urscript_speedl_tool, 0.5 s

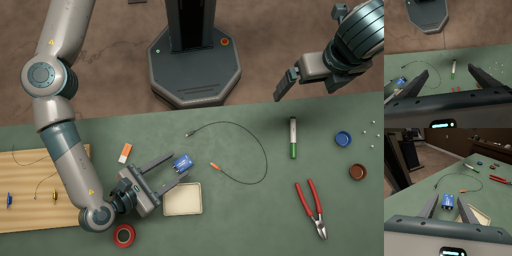R -51 789 93, 68 52 52, 61 -1 -79, 60. L 276 632 257, 0 100 0, 99 0 15, 128. Camera 1692, -1 97 25, 100 1 0

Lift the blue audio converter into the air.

speedl(in_tool([-0.001, 0.001, 0.000, 0.00, 0.00, 0.00]), a=5) # right
rq_move(136) # right
speedl(in_tool([0.001, 0.001, 0.000, 0.00, 0.00, 0.00]), a=5) # left
rq_move(0) # left
